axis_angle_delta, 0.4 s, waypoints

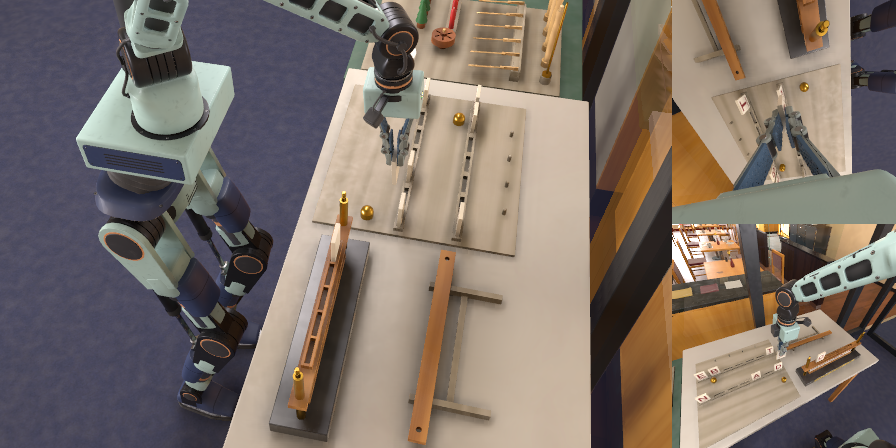R 472 1 207, 8 5 -100, -100 -1 -8, 7. Base. Camera 565 -934 1145, -14 62 -77, 98 22 0

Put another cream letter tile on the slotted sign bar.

position: -2.6 -14.9 0.9; rotation: 0.63 -0.78 0.02 3.1; gripper: 0.0
base: 0.0 0.0 0.0
